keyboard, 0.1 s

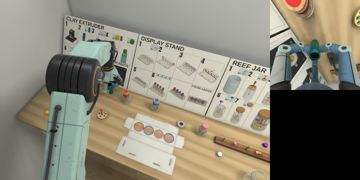R -107 715 570, -1 100 0, -96 -1 -27, 22, tips 0 -20 132, 16 9 131, -17 9 131. Base. Camera 755, 3 79 61, 100 -4 0

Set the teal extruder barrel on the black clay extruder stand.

> x15
